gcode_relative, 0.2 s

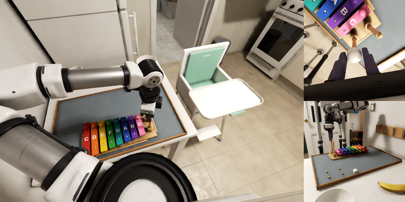R 538 -45 173, 0 1 -100, 95 -30 0, 33. Base. Camera 245 -11 644, 61 -9 -79, -14 -99 0

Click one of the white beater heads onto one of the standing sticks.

G91 G1 X0.1 Y0.0 Z1.0 A-0.3 B0.1 C0.0 S37.7
